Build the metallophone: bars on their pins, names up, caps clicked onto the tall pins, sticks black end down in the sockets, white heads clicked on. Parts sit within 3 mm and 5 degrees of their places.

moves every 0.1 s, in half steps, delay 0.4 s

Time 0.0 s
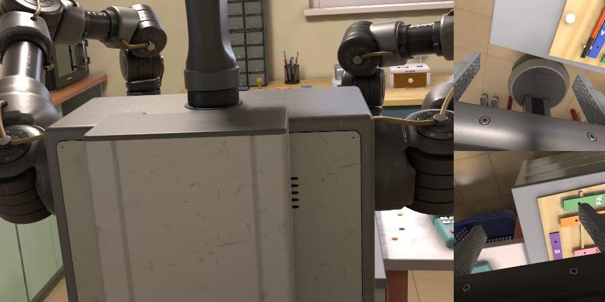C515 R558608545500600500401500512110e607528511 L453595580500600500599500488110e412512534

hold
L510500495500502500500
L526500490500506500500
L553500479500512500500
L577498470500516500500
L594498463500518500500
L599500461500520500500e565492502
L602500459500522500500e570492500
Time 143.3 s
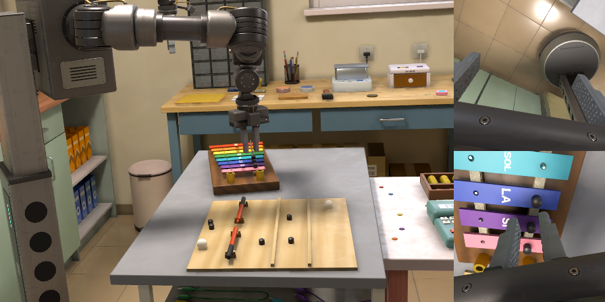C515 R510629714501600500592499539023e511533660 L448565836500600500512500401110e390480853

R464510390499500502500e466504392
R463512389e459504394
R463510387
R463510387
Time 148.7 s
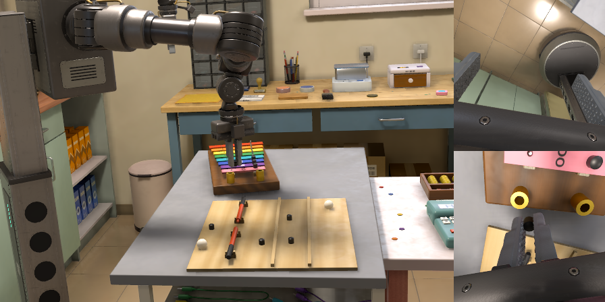C515 R498629686500600500592500539011e506535632 L448565836500600500512500401110e390480853

R527494597e503488595
R525502590e497502587
R523514577e494508578
R519524563e492514565
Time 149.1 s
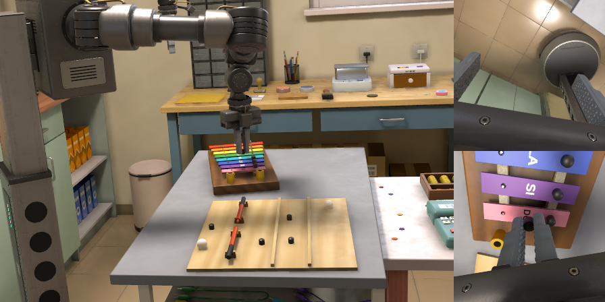C515 R505626709500600499592500539011e511530658 L448565836500600500512500401110e390480853

R512536540e492526544
R508536521
R502524507
hold
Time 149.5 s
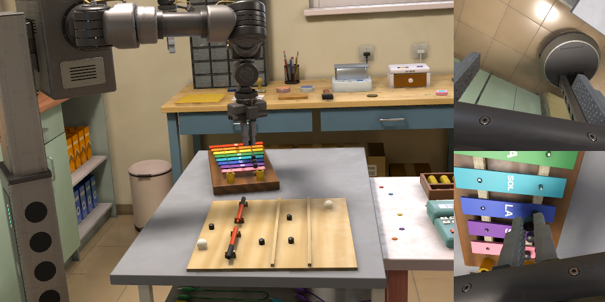C515 R510627727500600499592500539011e510532674 L448564836500600500512500401110e390480853

hold
hold
hold
R502502501
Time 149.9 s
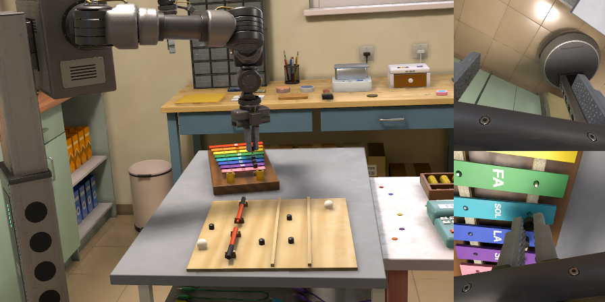C515 R512633731500600500592500539011e509536678 L448565836500600500512500401110e390480853

R502506501
R500512500
R500516500
R500518500
R501518498
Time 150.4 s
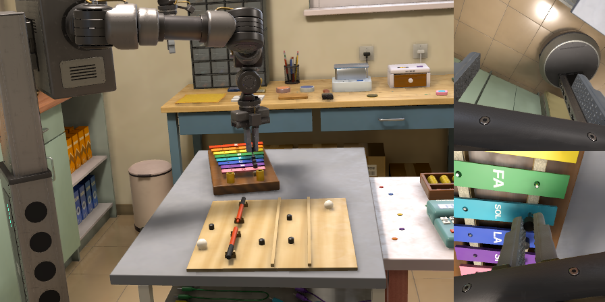C515 R512633731500600500592500539011e509536678 L448565836500600500512500401110e390480853

R500520500
R500522500
R500528500
R500532500
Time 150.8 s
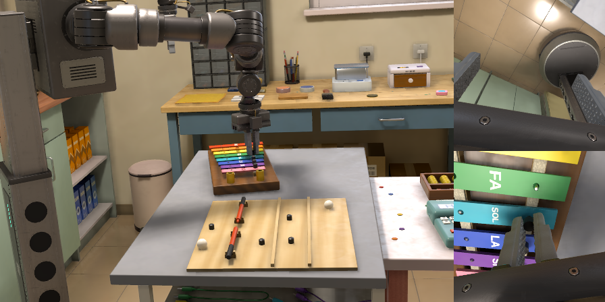C515 R512636731500600500592500539011e509537678 L448565836500600500512500401110e390480853

R500534500
hold
hold
R500526500
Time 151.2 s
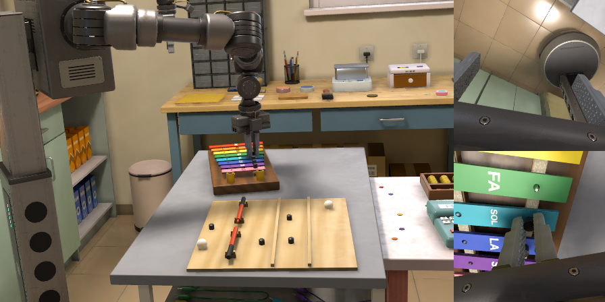C515 R512637731501600500592499539011e509538678 L447564836500600500512500401110e390480853

R500516500
R500506500
R500498500
R500496500
hold
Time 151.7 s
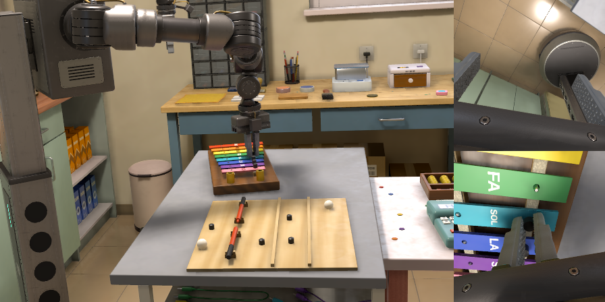C515 R512637731501600500592499539011e509538678 L447564836500600500512500401110e390480853

hold
R500494500500500500512
hold
hold
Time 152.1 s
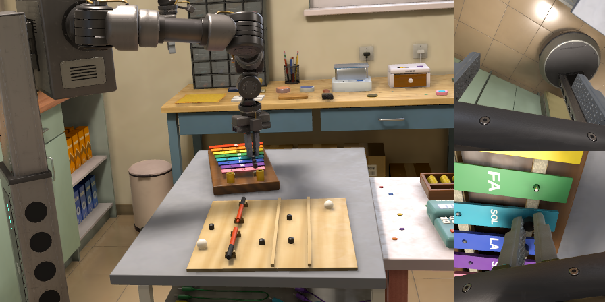C515 R512637731500600499592500539011e509538678 L448565836500600500512500401110e390480853

hold
hold
R498502499
hold
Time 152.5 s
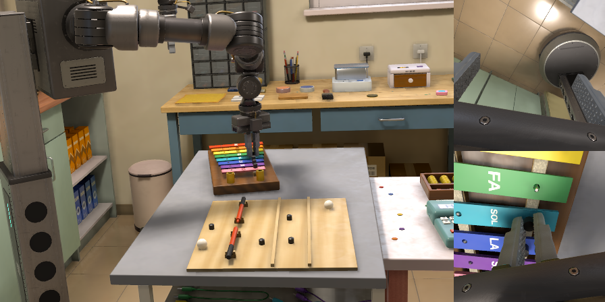C515 R512637731500600500592500539014e509538678 L448564836500600500512500401110e390480853

hold
hold
hold
hold
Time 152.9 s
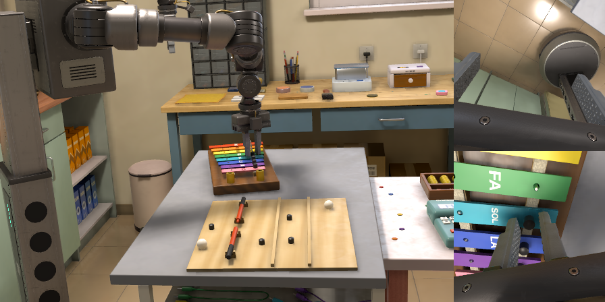C515 R512636731500600500592500539023e509538678 L448564836500600500512500401110e390480853

hold
R501502498
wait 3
R501480498
R501464492500502500500
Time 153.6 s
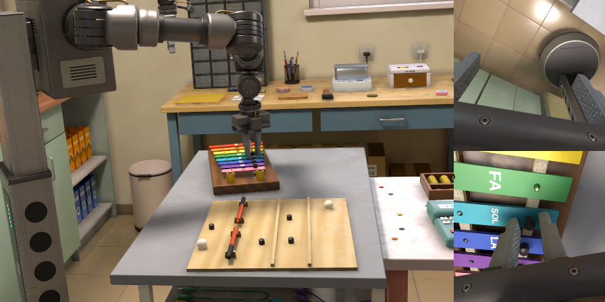C515 R512637731500600500592500539023e509538678 L448565836500600500512500401110e390480853

R507454466503512499500
R512460432500522500500
R516474404500530500500
R516488394500534500500
R517500390500536500500
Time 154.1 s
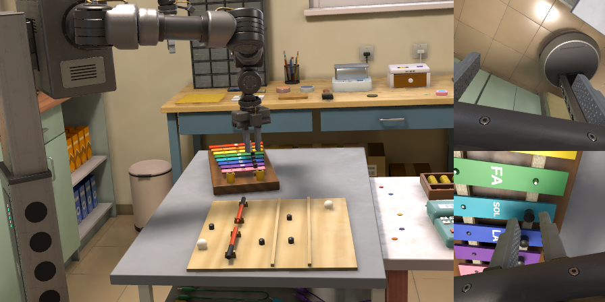C515 R512632730500600500592500538023e509536677 L448565836500600500512500401110e390480853

R519504390500536500500
R519506390499536502500
R519508390500536500500
R518508388500536500500e478496407
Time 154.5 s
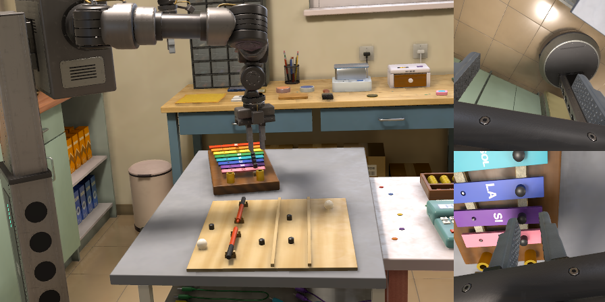C515 R515628711501600500598499518023e511532660 L448564836500600500512500401110e390480853

R518510388500536500500
R519508390500536500500
R519508390500536500500
R519508390500538500500
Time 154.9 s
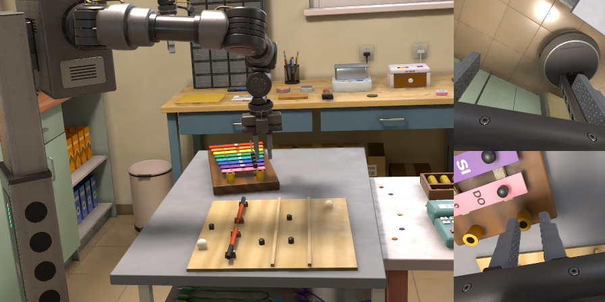C515 R519629687501600500600499490023e507533634 L448565836500600500512500401110e390480853

R517508390500536500500
R517508390500536500500
R519510390500536500500
R518510394500536500500
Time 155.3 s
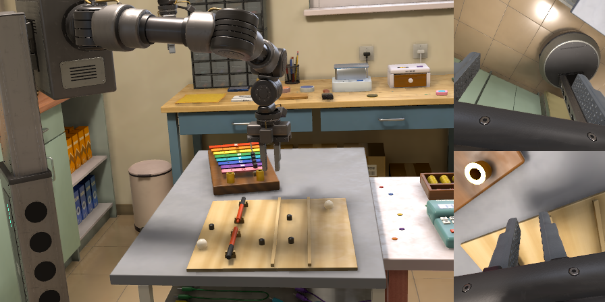C515 R523631665500600500594500466023e500533616 L448564836500600500512500401110e390480853

R517512396500534500500
R516514404498530499500
R515518416498528499500
R510524438500520500500
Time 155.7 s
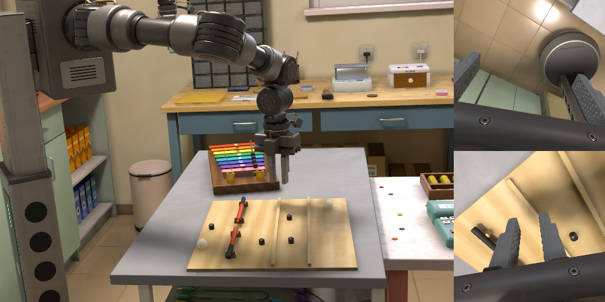C515 R526632646500600500584500446023e493533606 L448564836500600500512500401110e390480853

R507528460500512500500
R502520482500506500500
hold
R500500500
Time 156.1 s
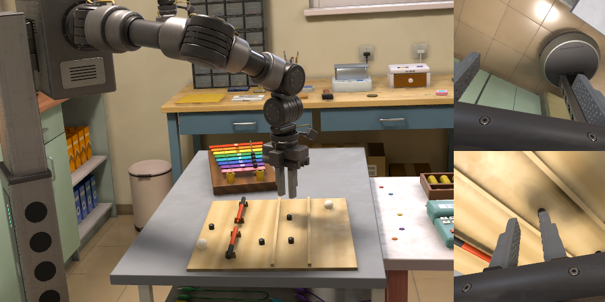C515 R529636626500600500570500429023e486534597 L448564836500600500512500401110e390480853

hold
hold
R499514502
R499526502e511504512
R500534500
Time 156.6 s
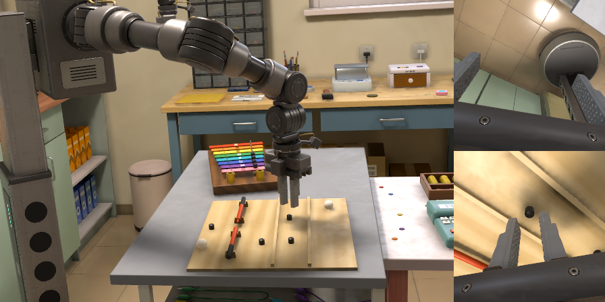C515 R529639624500600500568500427023e486535597 L448565836500600500512500401110e390480853

R502532501
R499530502
R498524499
R500514500
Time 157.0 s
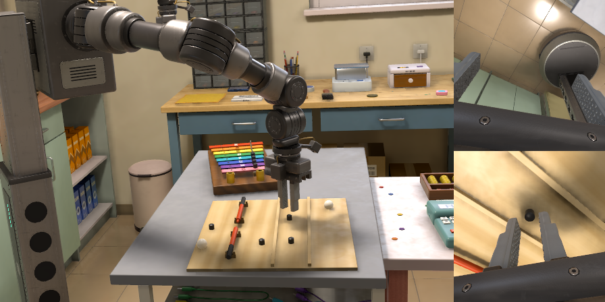C515 R529642624500600500568500427023e487536598 L448565836500600500512500401110e390480853

hold
hold
R500500500498500499476
hold
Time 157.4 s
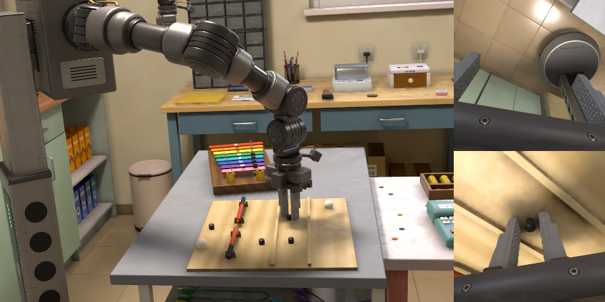C515 R529648624500600500568500427023e488538601 L448565836500600500512500401110e390480853

hold
hold
hold
hold
hold
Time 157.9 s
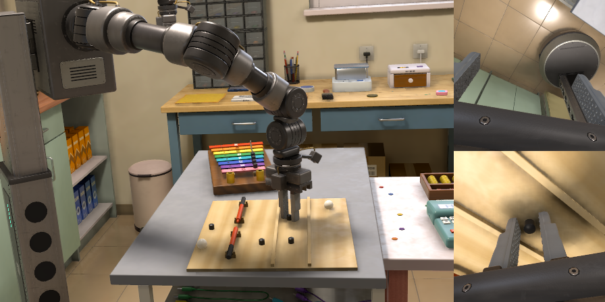C515 R529648624500600499568499427018e489538601 L448565836500600500512500401110e390480853

hold
R499480502
R499460508
R495446536
R489446566
R485456592
R484466606
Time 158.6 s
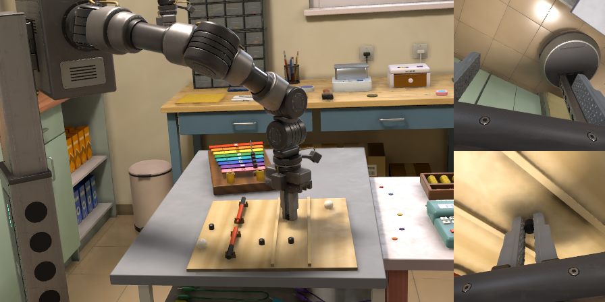C515 R529646624500600499568499427012e488537600 L448565836500600500512500401110e390480853

R484476613
R484482613
R482486612e542500566
R481486616e543498575
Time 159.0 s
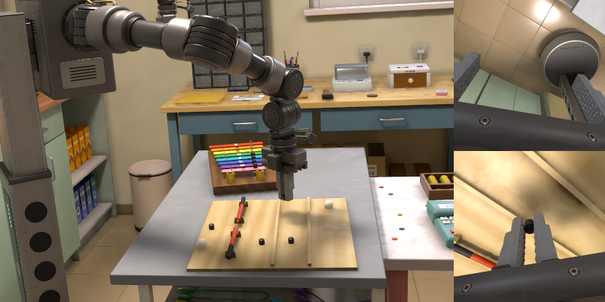C515 R527636638501600499568499427012e491534603 L447564836500600500512500401110e390480853

R481486616e543496581
R483486616
R483486616
R483486616
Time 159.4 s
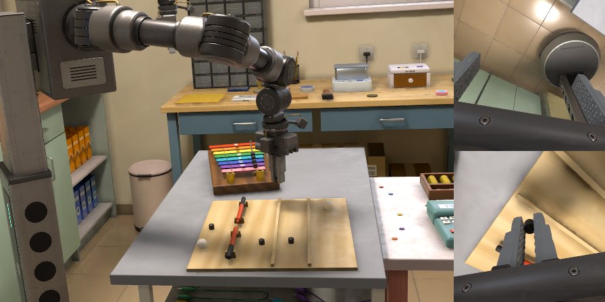C515 R524633657500600499568499427012e497535612 L448564836500600500512500401110e390480853

R482488614
R482488614
R481486616e518492607
R481486616e513476614
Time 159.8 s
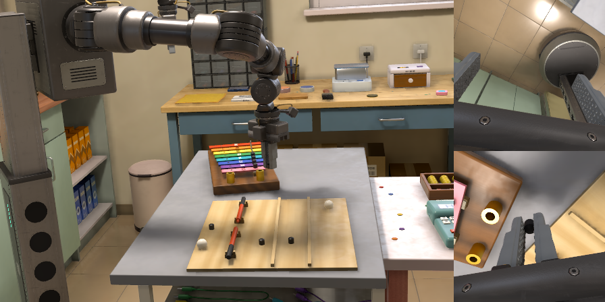C515 R521630681500600499568499427012e505534629 L448565836500600500512500401110e390480853

R484486615e506478611
R484488613e500490611
R484494608
R485502598
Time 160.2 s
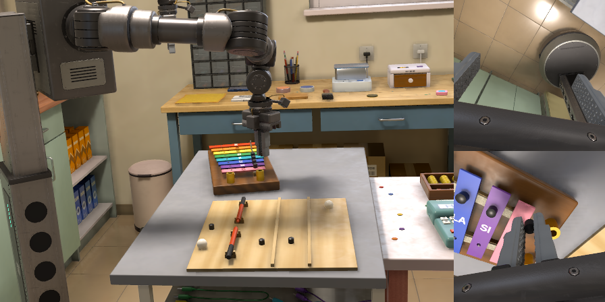C515 R518628703500600499568499427012e510535649 L448564836500600500512500401110e390480853

R487512586
R489524572
R493536548
R494538523
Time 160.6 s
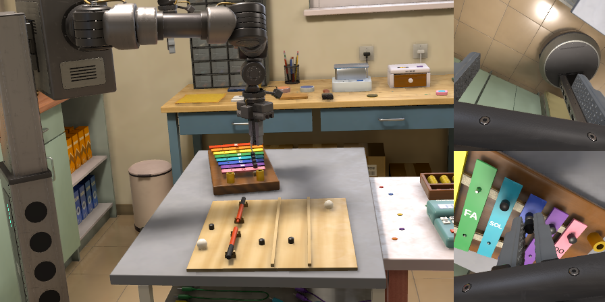C515 R515626726500600499568499427012e510532671 L448565836500600500512500401110e390480853

R498526508
hold
hold
hold
